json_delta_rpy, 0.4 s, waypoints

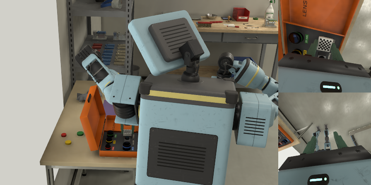R 354 -141 297, 0 0 -100, 1 -100 0, 58. L 364 321 58, 18 4 -98, 18 -98 -1, 43. Base. Camera -1269 -52 1052, 89 17 -41, 20 -98 3

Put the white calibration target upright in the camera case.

{"left": {"position": {"x": -2.5, "y": -1.5, "z": -10.4}, "grip": 0.35}, "base": {"forward": 0.1, "left": 0.0, "turn_left": 0.0}}
